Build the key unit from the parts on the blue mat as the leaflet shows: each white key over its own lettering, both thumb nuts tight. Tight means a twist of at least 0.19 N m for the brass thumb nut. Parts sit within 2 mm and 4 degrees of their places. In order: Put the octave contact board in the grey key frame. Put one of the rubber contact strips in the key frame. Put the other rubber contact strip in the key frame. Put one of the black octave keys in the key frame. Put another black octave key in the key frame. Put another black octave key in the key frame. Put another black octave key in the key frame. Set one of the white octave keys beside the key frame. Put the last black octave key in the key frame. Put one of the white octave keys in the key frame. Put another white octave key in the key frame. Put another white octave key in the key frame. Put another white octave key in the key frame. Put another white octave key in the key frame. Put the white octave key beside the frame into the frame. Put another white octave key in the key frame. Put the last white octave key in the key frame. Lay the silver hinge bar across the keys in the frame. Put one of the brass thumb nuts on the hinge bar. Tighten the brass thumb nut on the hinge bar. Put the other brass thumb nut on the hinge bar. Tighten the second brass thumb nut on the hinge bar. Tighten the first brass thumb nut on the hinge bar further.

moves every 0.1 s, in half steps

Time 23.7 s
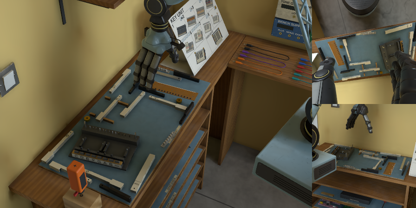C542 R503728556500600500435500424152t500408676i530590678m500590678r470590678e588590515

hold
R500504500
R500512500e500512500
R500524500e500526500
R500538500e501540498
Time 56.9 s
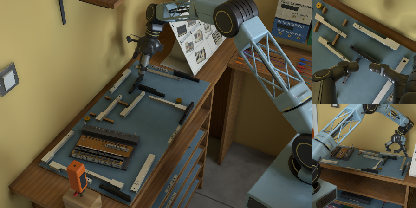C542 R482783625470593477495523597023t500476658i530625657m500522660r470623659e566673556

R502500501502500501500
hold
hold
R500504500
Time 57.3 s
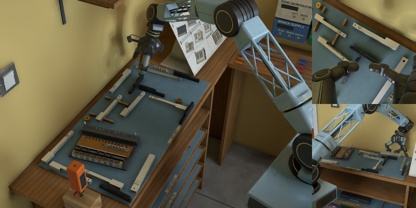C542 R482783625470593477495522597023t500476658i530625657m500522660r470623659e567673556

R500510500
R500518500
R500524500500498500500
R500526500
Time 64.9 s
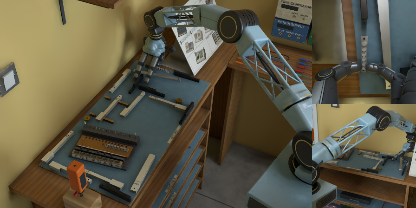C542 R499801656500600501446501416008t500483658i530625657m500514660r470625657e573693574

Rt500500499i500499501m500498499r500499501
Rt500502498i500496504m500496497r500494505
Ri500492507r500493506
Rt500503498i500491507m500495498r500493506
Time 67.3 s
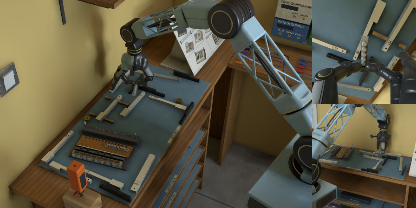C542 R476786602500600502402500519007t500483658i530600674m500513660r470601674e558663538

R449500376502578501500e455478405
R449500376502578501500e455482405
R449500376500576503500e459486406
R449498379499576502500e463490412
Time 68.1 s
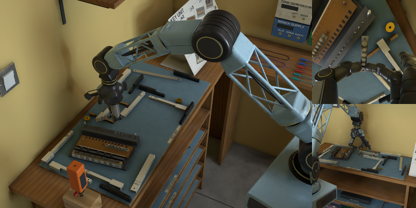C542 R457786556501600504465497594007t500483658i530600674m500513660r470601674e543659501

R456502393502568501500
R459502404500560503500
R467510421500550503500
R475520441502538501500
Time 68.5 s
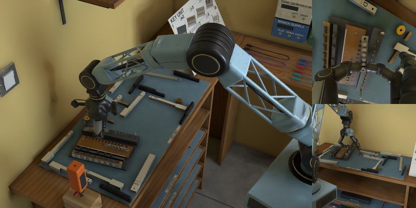C542 R447786534501600504514496599007t500483658i530600674m500513660r470601674e538661487

R481530457502528501500e484516476
R488528474502518501500e488512490
R496520486499510502500
hold
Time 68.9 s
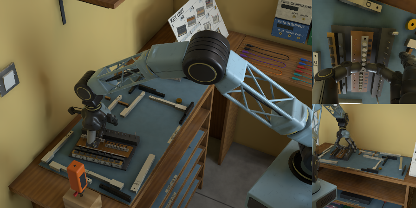C542 R444792527501600504529495596007t500483658i530600674m500513660r470601674e535664483

hold
hold
hold
R500502500501500498500
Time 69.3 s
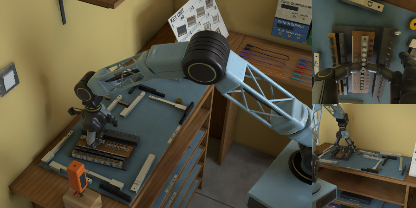C542 R444792527501600504529496596007t500483658i530600674m500513660r470601674e535664484

R502506501501502498500
R500510500
R500512500
R500510500
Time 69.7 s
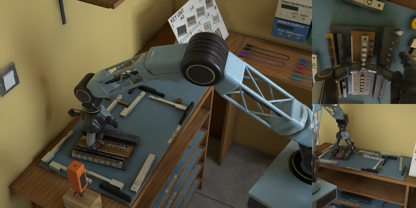C542 R444794527502600505530495595007t500483658i530600674m500513660r470601674e534665483

R500508500
R502504501
hold
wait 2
R500500500500500497500t500502499m500496498r500499500
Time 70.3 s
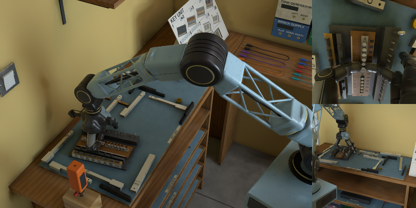C542 R444795527502600504530495595007t500482658i530600674m500513660r470601674e534665483

Rt500501499m500499499
Rt500499500m500501500r500501500
Rr500501500
Rt500498500m500501500
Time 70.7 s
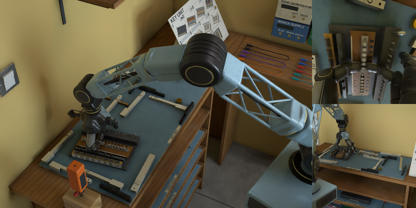C542 R444795527503600504530495595008t500482658i530600674m500514660r470601674e533666483

Rt500498500m500502500
Rt500496500m500504500
Rt500494500m500504500
Rt500493500
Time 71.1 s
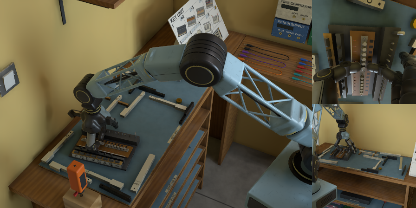C542 R444795527503600504530495595012t500481658i530600674m500516660r470601674e533666484

Rt500494501
Rt500494501
Rt500495502
hold
hold
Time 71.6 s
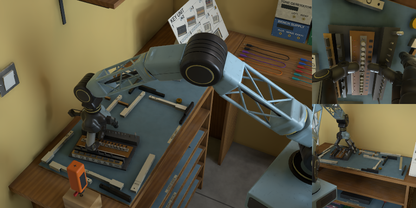C542 R444794528503600504530496595018t500477657i530600674m500518660r470601674e533665484

R502492504t500496502
R505480515
R511462536t500499502i500503498m500501500r500503498
R517450554t500503500i500514492r500513492
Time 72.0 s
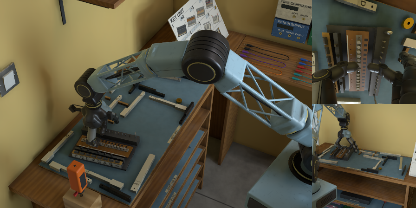C542 R446789532503600504530495595022t500474659i530601673m500519660r470602673e535664485

R517452554t500505499i500519488r500516490
R513466543i500518488r500516489
R506482524500502500500i500511491r500511491
Ri500506494
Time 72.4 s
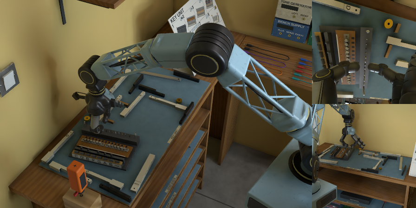C542 R448783539503600504530495595018t500478658i530621660m500519660r470619662e538661489

Ri500503497r500505496
Ri500503497
Ri500503497
R502500501t500496503m500504503
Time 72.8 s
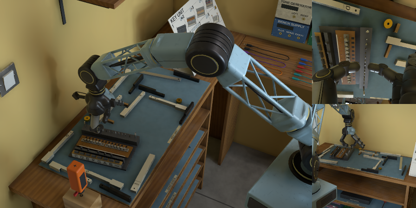C542 R448783539503600504531495595018t500478658i530618663m500519660r470624658e538661489

Rt500474513i500503497m500526513r500499500
Rt500437513i500502497m500563513r500497501
Rt500415498i500505495m500581502r500497501
Rt500425485i500502496m500570489r500497501
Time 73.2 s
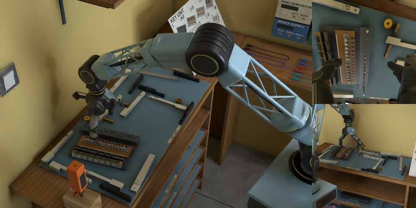C542 R448783540503600504531495595152t500413672i530616664m500589674r470620660e538661489

Rt500453482i500498499m500541485
Ri500500497m500519489
Ri500503497
Ri500504497
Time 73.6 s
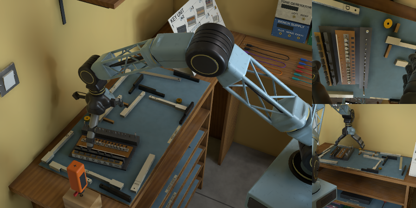C542 R448783540503600504531495595152t500381656i530618661m500618661r470618660e538661489

R502500504502498501500t500504504i500498501m500496502r500496502
R504500514502498504500t500508508i500492504m500491505r500492504
R512500532502500507500t500511510i500489506m500489507r500490506
R521500555503500508500t500513510i500489507m500489508r500489507
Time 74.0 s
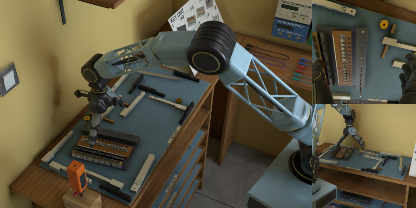C542 R449783544500600506530495595152t500388664i530609665m500609666r470610665e539660490

R528500580505498512500t500513509i500489508m500489508r500489508
R534498601508498518500t500513508i500489508m500488508r500488508
R539498616510498519500t500512508i500489508m500488508r500489508
R544498623511498520500t500511506i500489507m500488506r500489507
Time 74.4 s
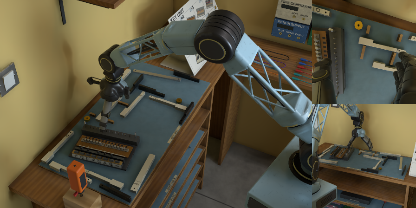C542 R456783564489599511529493595152t500402673i530597675m500596675r470597675e544656498

R543500627511496520500t500510504i500488505m500489504r500489505
R543498627513496522500t500511502i500488502m500489502r500489503
R543500627513498522500t500506501i500488501m500490501r500489501
R543502625512498523500t500501500i500495500m500496500r500490500
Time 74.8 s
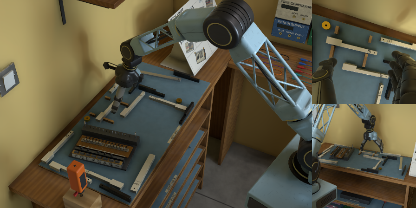C542 R463783586476596518528489595146t500413676i530583679m500583679r470584679e552652510

R541500623510498522500t500499499i500497499m500496499r500497499
R541498620511498520500t500503499i500497499m500497499r500498499
R535502610510498519500t500504500e540506569
R531506593510498516500t500505500i500499500
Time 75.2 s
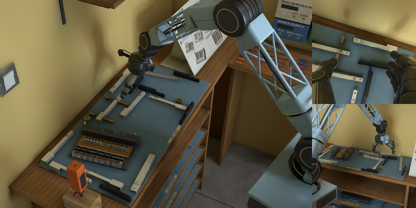C542 R472784613462589524528486595139t500415676i530578678m500578678r470579678e561652526

R524510573507498514500r500499500
R516510548505498510500t500504501i500498501m500498501r500497501
R510508528t500501500i500500501m500500501r500500501
Rt500502500i500501500
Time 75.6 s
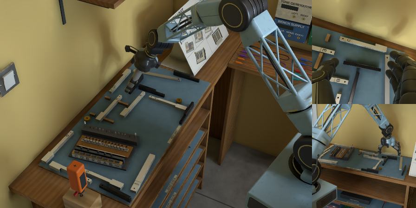C542 R475785622457587526528485595135t500419676i530578679m500577678r470578679e567654535

R499502502i500501500m500501500r500501500
hold
hold
R500508500
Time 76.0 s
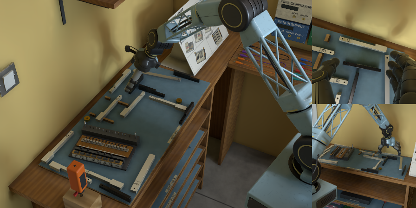C542 R475786622457586527528485595135t500420676i530578678m500578678r470578678e567655536

R500516500
R499528502
R499534502502500501500
R499532502
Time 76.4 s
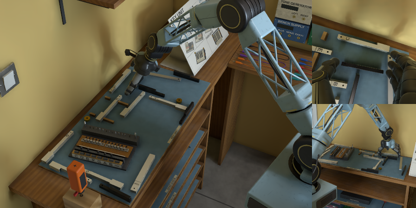C542 R475791622457586527528484595135t500420676i530578678m500578678r470578678e566657538

R500524500
R500510500
hold
hold
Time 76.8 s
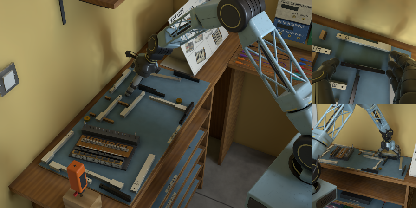C542 R475793622456586526528486595135t500420676i530578678m500578678r470578678e566658540

hold
R498504499
R498502499
hold
hold
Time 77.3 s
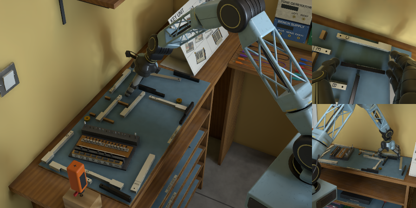C542 R475793622457586526528486595134t500420676i530578678m500578678r470578678e566658540

R500502500t500503500i500497500m500497500r500498500
Rt500505500i500496500m500496500r500496500
Ri500496500m500496500
Ri500496500m500496500r500496500
Ri500496500m500496500r500496500
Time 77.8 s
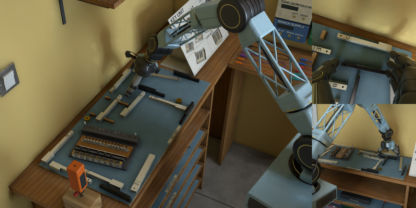C542 R475793622457586526528485595129t500422676i530574678m500574678r470574678e566658540

Rt500504501i500496500m500496500r500496500
Rt500505501r500497500
Rt500505500
Rt500503500i500501500m500501500r500501500
Rt500504501i500499500m500499500r500499500
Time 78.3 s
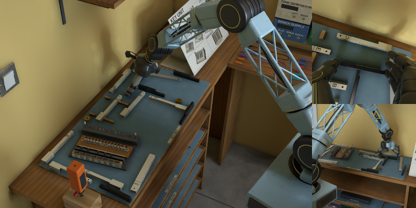C542 R475793622457586526528485595123t500423675i530570678m500570678r470572678e566658540

Rt500504501r500497500
Rt500505501i500497500m500497500r500496500
Rt500506501
hold
Rt500506501i500498500m500498500r500496501
R500500500
R500490500t500506501r500495501
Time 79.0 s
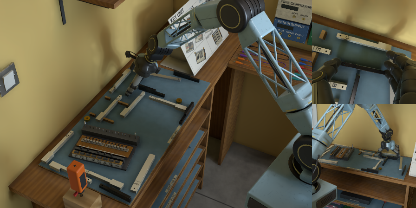C542 R475793622457586527528485595119t500425676i530567678m500567678r470571678e566658540

R500476500501498498500i500499500m500499500
R498452493503494497500r500495500
R498434487504490493500t500504500
R495426475507480485500t500503500r500496500
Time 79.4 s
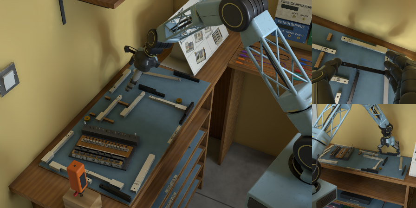C542 R474783620458587526523482596117t500426676i530567678m500566678r470572678e567654535

R490432462510468479500t500502500i500501500m500501500
R485454447511454472500
R484474436513442466500
R477488419514426459500
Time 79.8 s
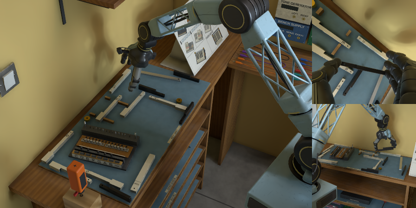C542 R472774609467592521485473595118t500425675i530567678m500567678r470572677e565650526

R475494407514414456500r500496501
R475498401510406455500
R474502398505402454500t500502501
R474500398500400457500
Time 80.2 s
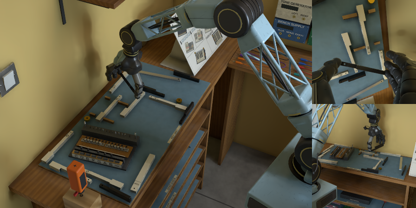C542 R467774590486598512424482563119t500425676i530567678m500567678r470572678e561651522

R473500397496400459500
R474500398489400464500t500502500
R473502397485398466500
R473500397478398468500
